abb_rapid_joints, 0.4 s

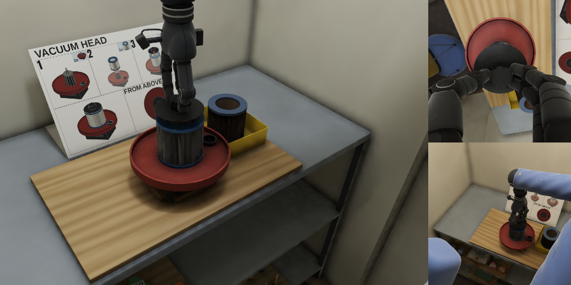R joints 128 15 -125 103 -59 31 -168, 743 -8 251, 0 0 -100, 95 -30 0, 32, tips 0 -27 175, 15 28 177, -15 28 177. Torso joints 616. Base. Camera 116 386 679, 63 -50 -59, -59 -80 5
MoveAbsJ [128.4,14.9,-125.4,102.7,-58.9,31.1,-167.8], vmax, fine, tool0;
g_MoveTo 32.4;
Set_thumb [0.0,-27.2,175.0];
Set_index [15.2,27.7,177.1];
Set_middle [-15.2,27.8,177.1];
Set_torso [616.0];
Set_base [0.0,0.0,0.0];

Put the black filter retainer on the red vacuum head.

MoveAbsJ [127.8,15.0,-125.5,103.0,-58.6,30.2,-167.6], vmax, fine, tool0;
g_MoveTo 17.2;
Set_thumb [0.0,-1.0,164.1];
Set_index [15.2,6.0,170.1];
Set_middle [-15.2,6.1,170.1];
Set_base [0.0,0.1,0.0];
